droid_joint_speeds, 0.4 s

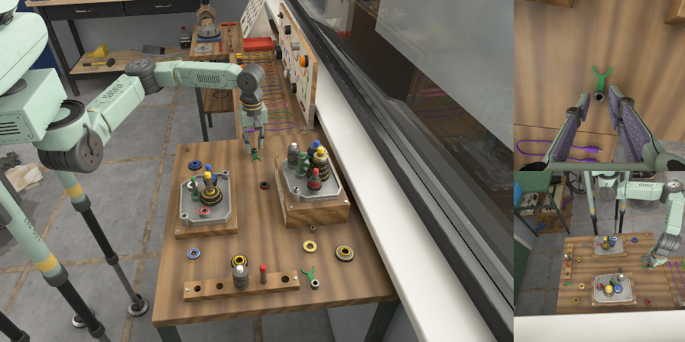R joints -71 95 85 99 85 94 56, 708 187 32, 0 0 -100, -100 -8 0, 31. Torso joints 619. Base. Camera 602 -745 708, 9 76 -65, 99 -15 -3

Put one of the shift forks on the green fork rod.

[0.00, -0.02, 0.03, 0.00, 0.02, -0.02, 0.00, 0.92, 0.000, 0.000, 0.000, 0.000]
